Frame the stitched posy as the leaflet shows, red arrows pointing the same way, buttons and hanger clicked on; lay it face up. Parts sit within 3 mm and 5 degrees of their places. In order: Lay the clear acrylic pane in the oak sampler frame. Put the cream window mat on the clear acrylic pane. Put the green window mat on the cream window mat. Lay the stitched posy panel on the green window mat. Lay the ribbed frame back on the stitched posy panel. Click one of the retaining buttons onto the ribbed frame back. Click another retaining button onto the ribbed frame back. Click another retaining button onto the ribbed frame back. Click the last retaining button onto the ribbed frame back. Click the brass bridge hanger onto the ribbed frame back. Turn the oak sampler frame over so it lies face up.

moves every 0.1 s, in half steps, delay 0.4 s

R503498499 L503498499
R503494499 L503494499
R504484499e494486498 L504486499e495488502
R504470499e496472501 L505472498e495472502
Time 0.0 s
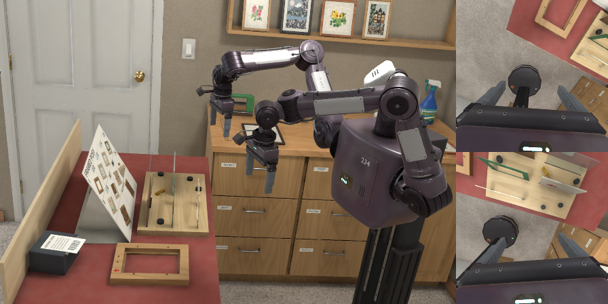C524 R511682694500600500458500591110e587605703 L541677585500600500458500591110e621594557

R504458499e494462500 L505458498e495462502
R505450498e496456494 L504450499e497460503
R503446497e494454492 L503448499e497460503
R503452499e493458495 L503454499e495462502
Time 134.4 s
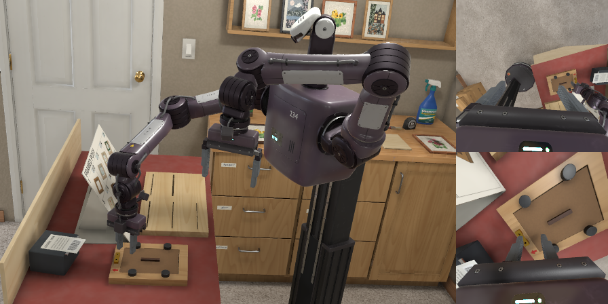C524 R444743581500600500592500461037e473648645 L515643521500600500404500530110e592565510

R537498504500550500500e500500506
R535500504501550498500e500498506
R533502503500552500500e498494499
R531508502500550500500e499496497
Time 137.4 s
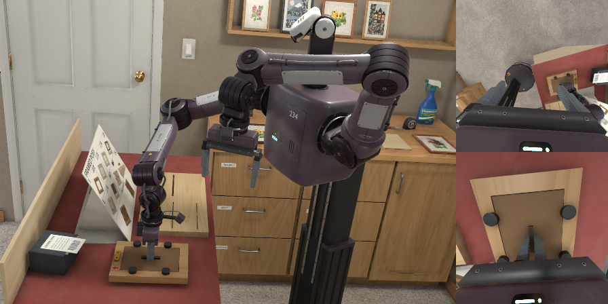C524 R463749582500600496506496400009e474652651 L515644521500600500404500530110e592565510

R502468484462500499500
R502472482462500499500
R503474480463500497500
R503478480463500497500
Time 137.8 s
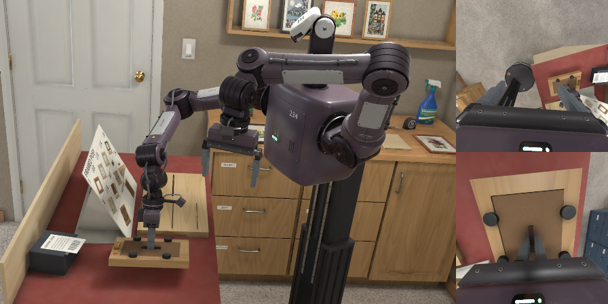C524 R463739581502596471506471404009e475649668 L515643521500600500404500530110e592565510

R504480478460500499500
R504484478460500499500
R504484476462500499500
R504486476462500499500
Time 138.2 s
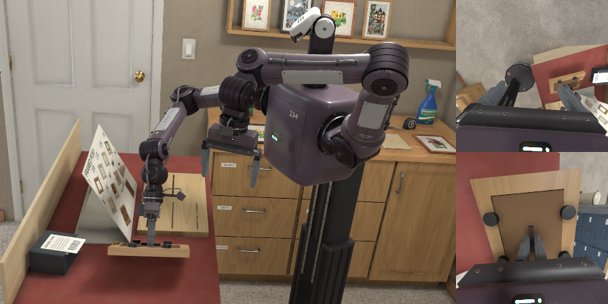C524 R463733577504584445505445416009e480650682 L515643521500600500404500530110e592565510

R504486476463500497500
R504490476463500497500
R503492473460500499500
R505498474462500499500
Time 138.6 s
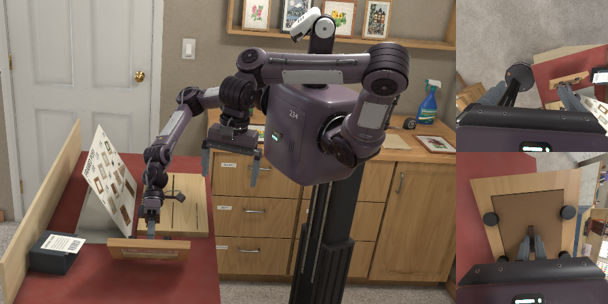C524 R464731571505564424504423436009e485653689 L515643521500600500404500530110e592565510

R505500474463502497500e509544474
R506502472463502497500
R505506474462500499500
R504510478466500499500
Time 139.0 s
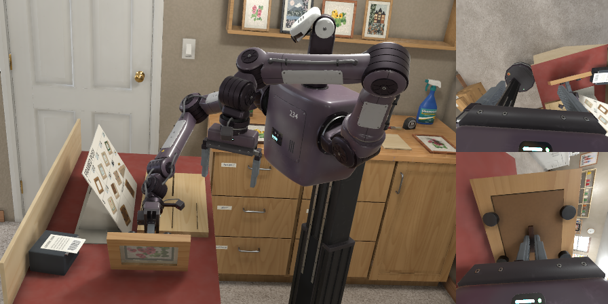C524 R464729566506540408503408461009e488659689 L515643521500600500404500530110e592565510

R503514484473500499500
R503514491481500500500
R504512495489500500500
R505506498
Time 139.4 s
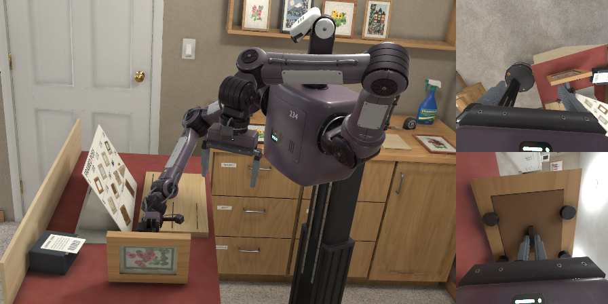C524 R464731560506512401501401488009e491670683 L515643521500600500404500530110e592566510

R504504501498502499540
R502504501500502500540
R501502498500500500540
R501500498500500500539
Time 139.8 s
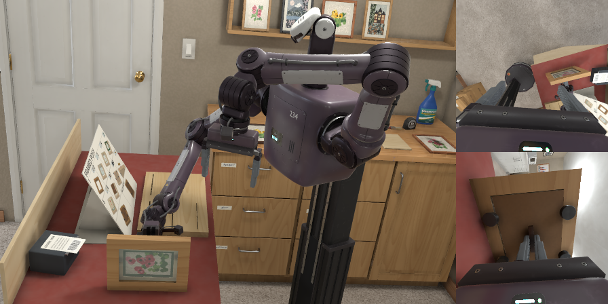C524 R464734558507500400500400500009e495678676 L515643521500600500404500530110e592566510

hold
hold
R504500501
hold
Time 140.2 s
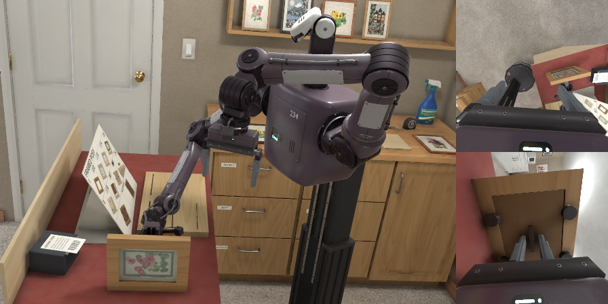C524 R464735558506500400500400500026e496679675 L515643521500600500404500530110e592566510

hold
hold
hold
hold
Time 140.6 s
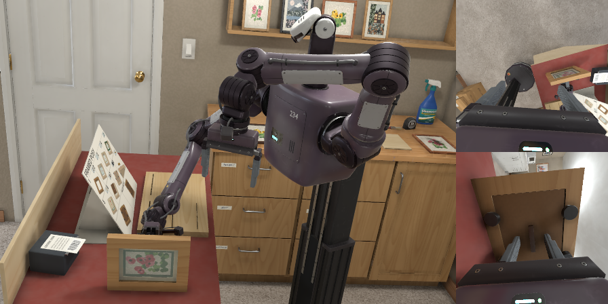C524 R464735558506500400500400500051e496679675 L515644521500600500404500530110e592566510

hold
R503498499
R503498497
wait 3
R502498507500500500506
R501498515
R500494525504500499500
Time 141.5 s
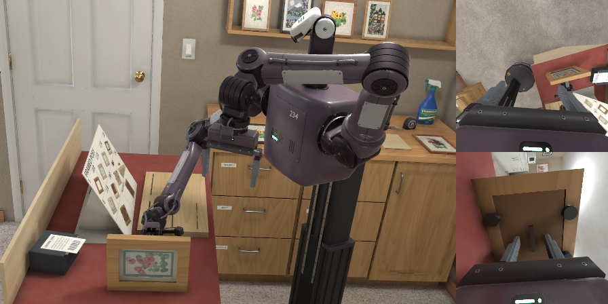C524 R465735558506500400500400500051e496679675 L515643521500600500404500530110e592566510

R501488532510500501500
R499478534518500502500
R499472527527500501500
R500468523534500501500
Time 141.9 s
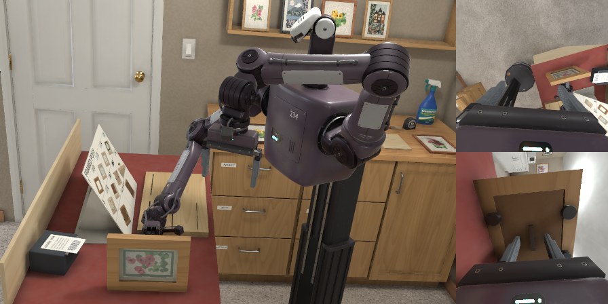C524 R464735560506500400500400500051e496678676 L515644521500600500404500530110e592566510

R502468520535500502500
R502468511535498502500
R503468503535498502500
R503470499537500503500
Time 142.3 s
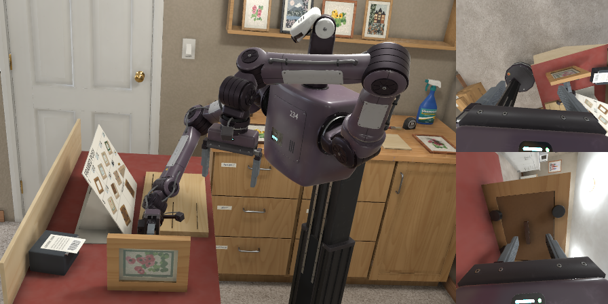C524 R464730567506517402501401483056e493669686 L515643521500600500404500530110e592566510

R503470497537500503500
R503468497535500502500
R503470497536500500500
R503470492538498501500
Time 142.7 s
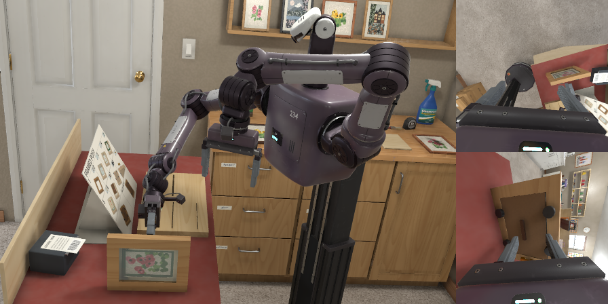C524 R464724569505543410503410457056e489656692 L515643521500600500404500530110e592566510

R502470488537498503500e461470448
R503472484535500502500
R504474482535500502500
R504474482537500503500
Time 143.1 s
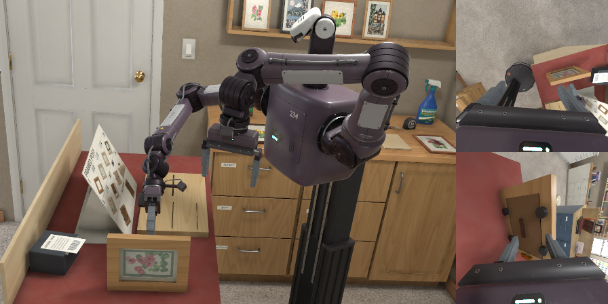C524 R464717568505566425503425434056e484649690 L515643521500600500404500530110e592566510

R504472482537500503500
R504472482537500503500
R504474482538500501500
R507482479538500501500e489452386
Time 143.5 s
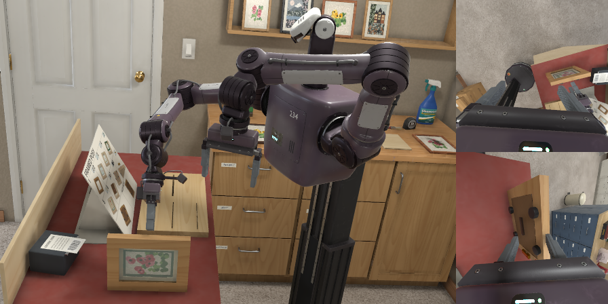C524 R464712565503584446505445416056e476644678 L515643521500600500404500530110e592566510

R506490477535500502500e498446380
R504498476535500502500e512448381
R504504478531500502500e521458387 Le494500500
R504504482523500502500e522472414
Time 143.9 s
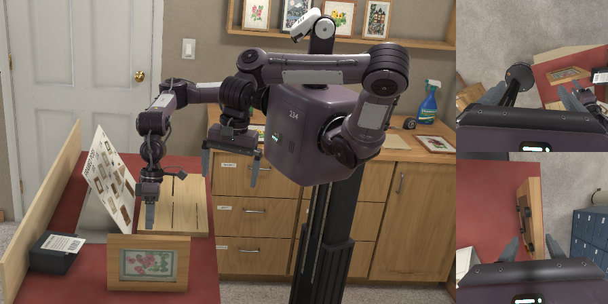C524 R464706561502596471506471404056e471636657 L515643521500600500404500530110e592566510

R503502491515500501500e518484443
Re511492468
R501500504502500501500
hold
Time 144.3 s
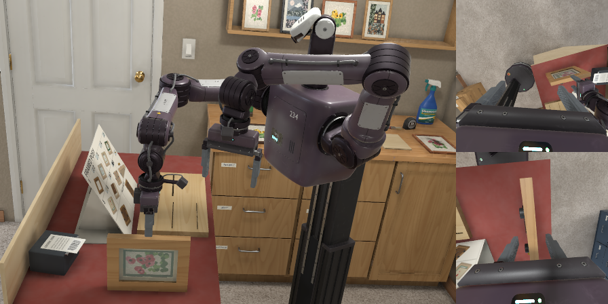C524 R465706555500600495506495400056e472625633 L515644521500600500404500530110e592566510

R501498503
hold
hold
hold
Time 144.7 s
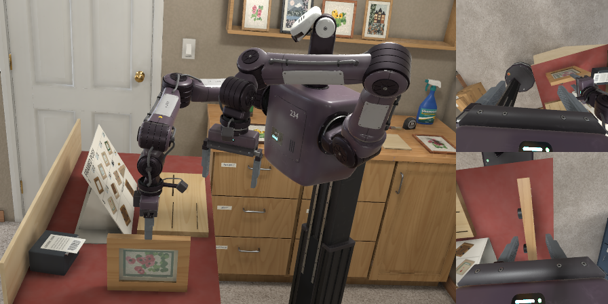C524 R465707554500600500506500400056e475623626 L515644521500600500404500530110e592565510

hold
R502500505
hold
hold
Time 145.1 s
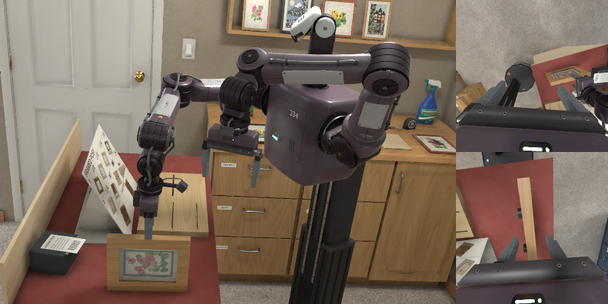C524 R465707554500600500506500400056e475623626 L515644521500600500404500530110e592565510

R501498503
R497500503
R488506504e502498494
R475514506500498500500e506488489
R462522506e508484484
